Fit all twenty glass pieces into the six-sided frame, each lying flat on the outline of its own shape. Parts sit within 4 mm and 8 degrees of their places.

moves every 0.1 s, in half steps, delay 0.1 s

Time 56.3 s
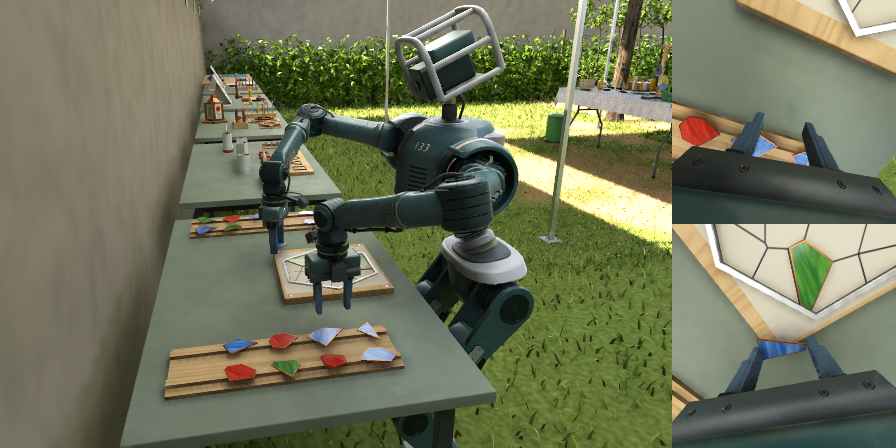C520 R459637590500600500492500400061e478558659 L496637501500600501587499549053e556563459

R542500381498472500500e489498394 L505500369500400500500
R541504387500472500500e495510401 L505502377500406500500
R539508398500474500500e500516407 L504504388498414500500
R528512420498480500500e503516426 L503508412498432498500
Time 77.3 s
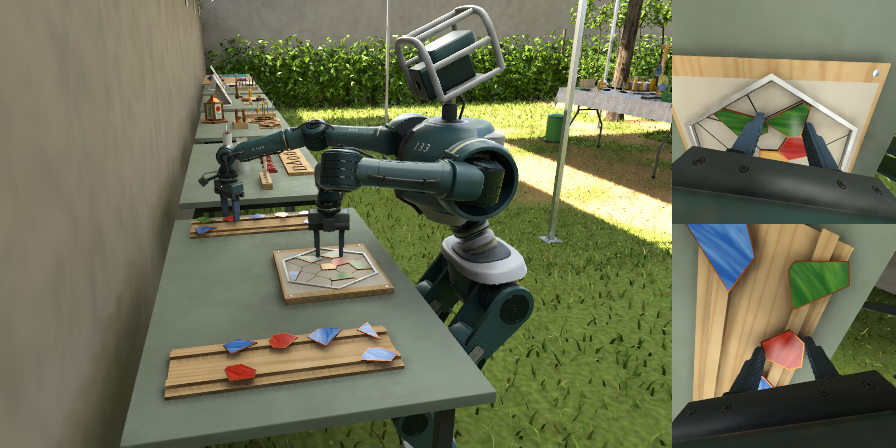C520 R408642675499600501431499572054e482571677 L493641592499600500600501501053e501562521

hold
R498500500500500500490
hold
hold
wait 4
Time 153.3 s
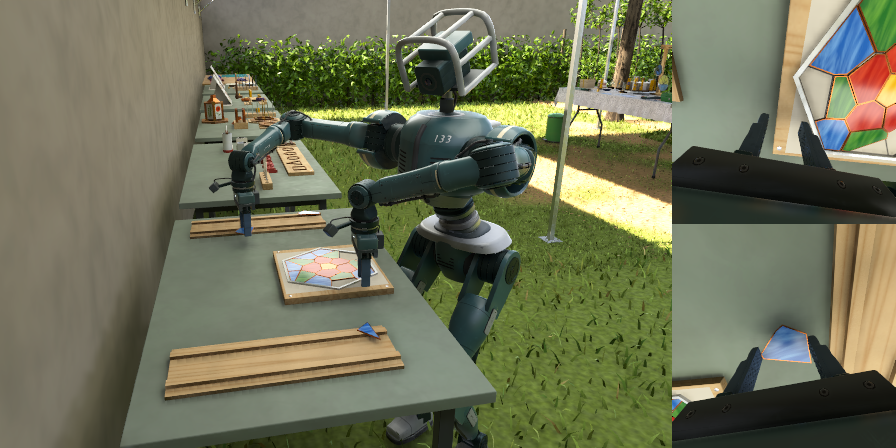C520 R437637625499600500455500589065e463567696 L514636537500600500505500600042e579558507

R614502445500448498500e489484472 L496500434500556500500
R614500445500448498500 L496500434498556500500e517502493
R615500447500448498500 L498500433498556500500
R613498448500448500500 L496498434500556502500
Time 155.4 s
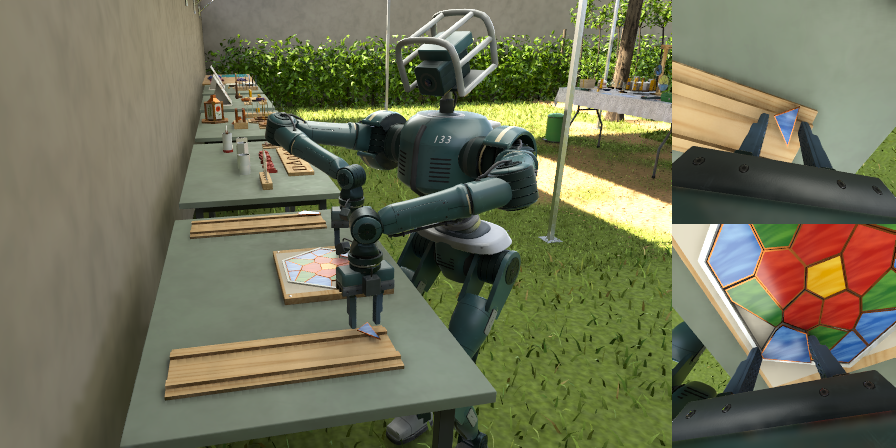C520 R509640592500600499400500499065e458561642 L512639495500600500595500531042e586567503

L502518502
L500514500
L500510500
hold
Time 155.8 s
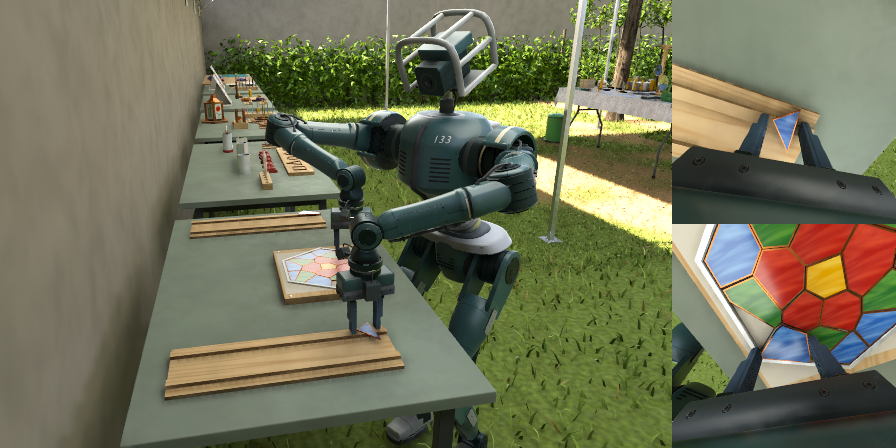C520 R509640592501600499400500499065e458561643 L512642495500600500595500532042e585568504

hold
hold
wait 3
R500500500500498500510 L500500500500500500481
R500500500500498500506
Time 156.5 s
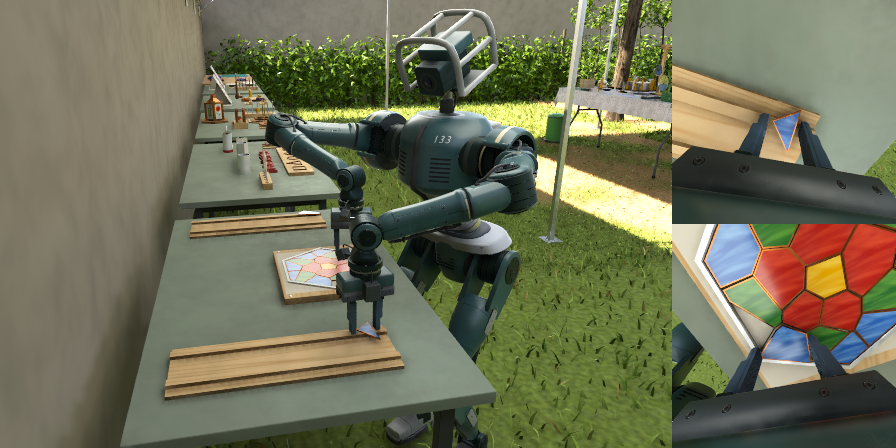C520 R509640592501600499400500498070e458561643 L512642495500600500595500532037e585568503

R500500500500500500500
hold
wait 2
R500490500 L500490500500500500490
R496482503500502500480 L501480504
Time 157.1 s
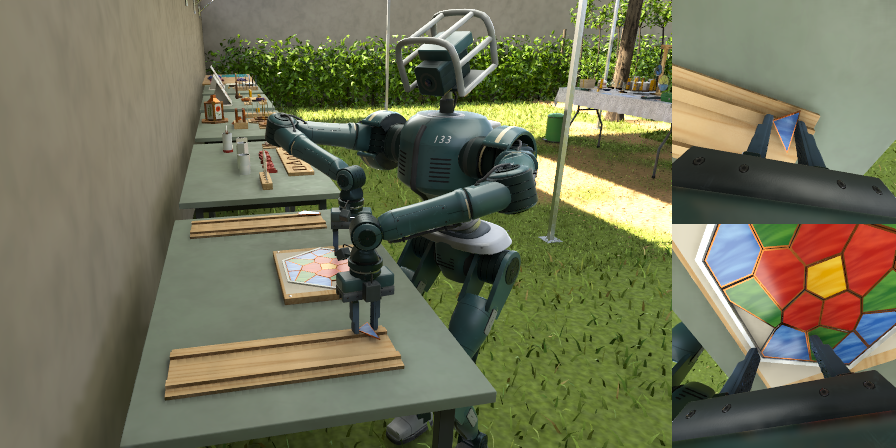C520 R509640592501600499400501498071e458561643 L513641495500600500595500531031e585568503

R473482519500512500500 L500474524500502500500
R444488540500524500500 L500476549
R418494563500536500500 L501482573500502500500e502476502
R406498578500542500500 L502492589500504500500
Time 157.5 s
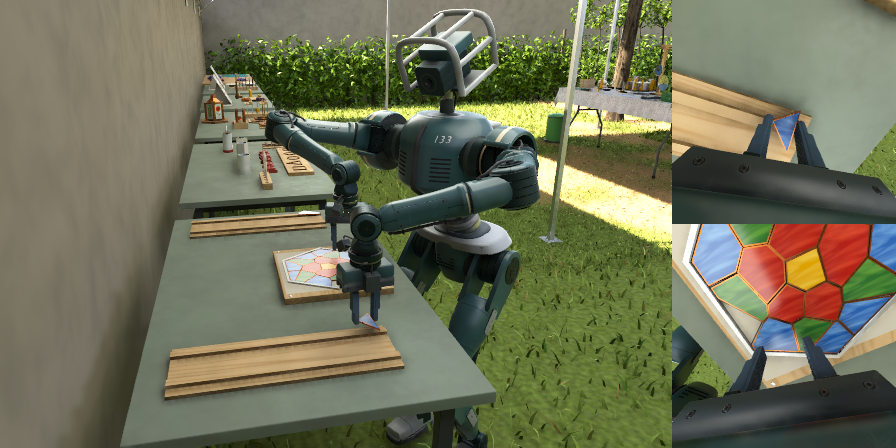C520 R501637597500600499400500510051e455560658 L513637502500600500595500531031e586564503

R408500587500546500500 L503500597
R415500592500548500500e527516643 L501502599500504500500
R425500594500548502500 L501500597
R432500595500548502500 L501500597502504500500
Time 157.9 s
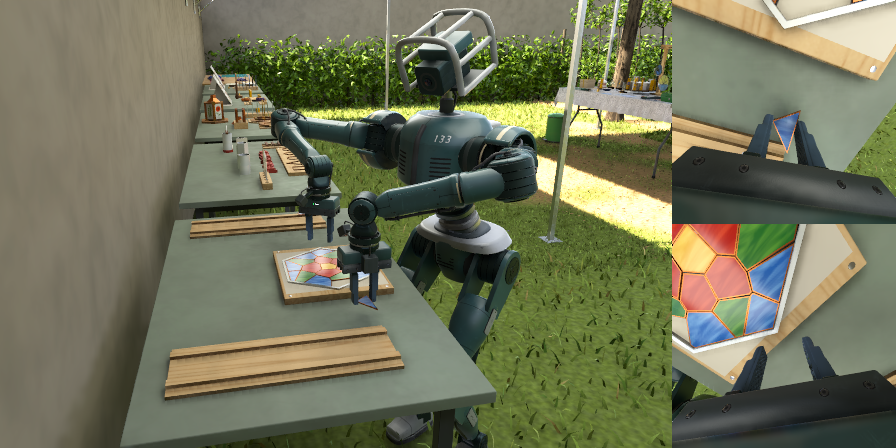C520 R482637615500600499409501542051e460564690 L513637522500600499596501528031e583562505

R442500600500548500500 L501500597502504500500
R449500604502546500500 L501500597502504500500
R460500609502546502500 L501500597500504500500
R467500611502548502500 L501500597500504500500e456486524
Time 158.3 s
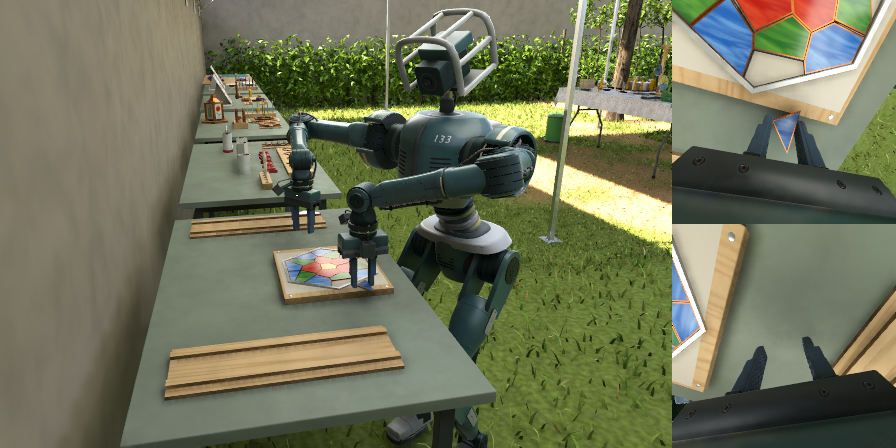C520 R469637640500600499432500573051e476573715 L513637545500600500597500525031e576561508

R475500614500548502500e613556590 L501500597e450488529
R484500619500548500500e623556576 L501498597500504500500
R495502621502548500500e627550561 L501500597
R504500625502548500500e632540548 L501500597502504500500
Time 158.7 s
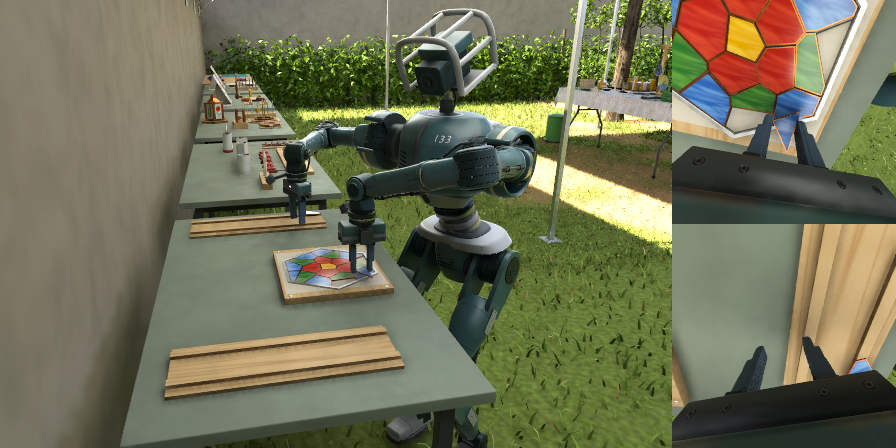C520 R465637661499600499457500590051e501584732 L513637563500600499597501523031e565559515

R511502622502544500500e630532534 L502506591502504500500
R516504613502540500500e618520522 L502512583
R516508591502532500500e592498514 L501512565500502500500
R513512565502524502500e563478509 L500512545
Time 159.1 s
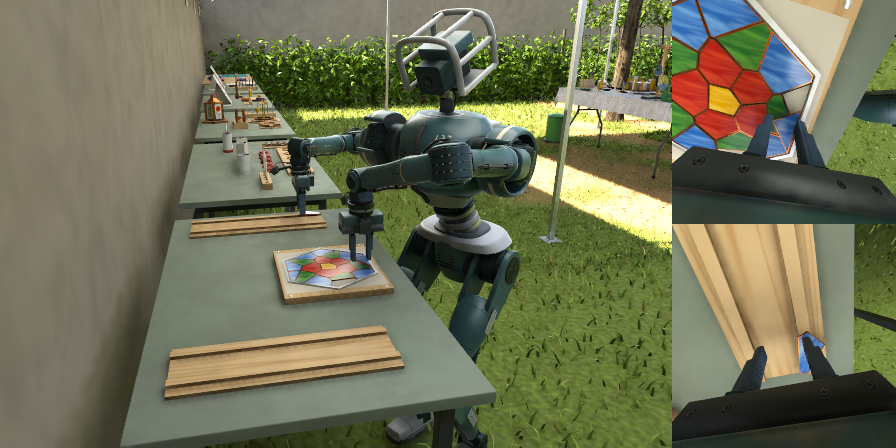C520 R468638688499600500489500599051e526589737 L514638583500600500598500521031e555560524

R508508535 L498506523
hold
R498500500500500500500
hold
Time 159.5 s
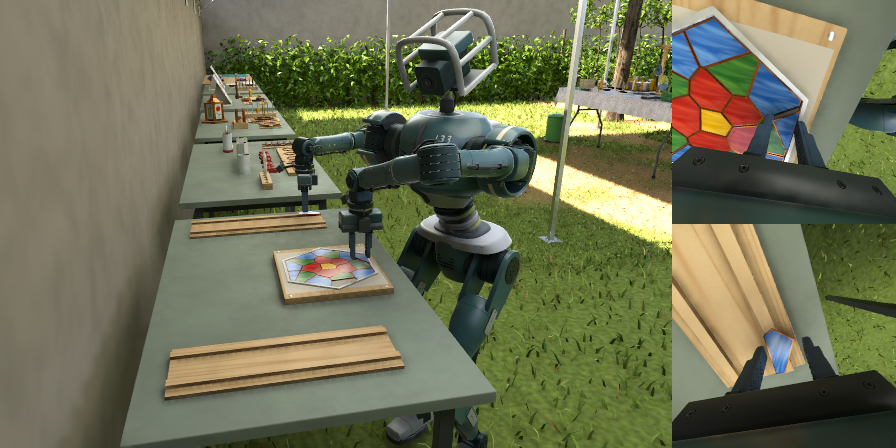C520 R470639692499600501494499600051e530586738 L514639586500600500598500520031e553560526

hold
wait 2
R499506496500498500500 L500504500
R497514492 L498506502
R497516492500498500500
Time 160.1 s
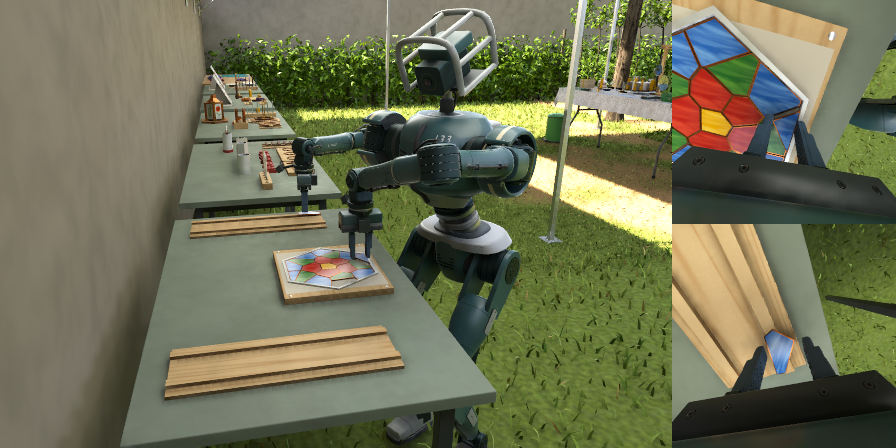C520 R469640692499600501493499600051e529586738 L514640586500600500598500520031e553561526

R498514498
R500508500
hold
hold
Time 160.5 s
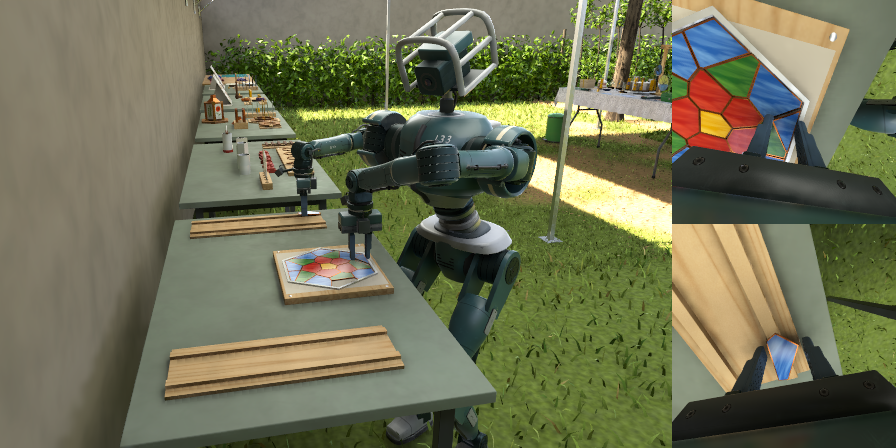C520 R469642691499600501493499600051e529586738 L514640586500600500598500520031e552561526

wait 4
R500500500500500500481 L500500500500498500510
L500500500500498500506
hold
hold
